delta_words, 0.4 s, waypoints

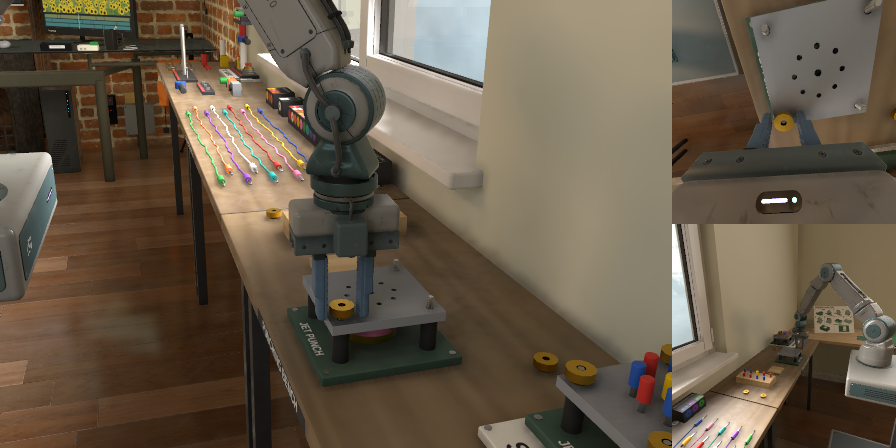R 12 348 666, 0 100 0, 98 0 20, 35. Base. Camera 428, 1 35 94, 100 -2 0

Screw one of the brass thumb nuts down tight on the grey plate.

R right 0 cw 30 close 35 B500500500
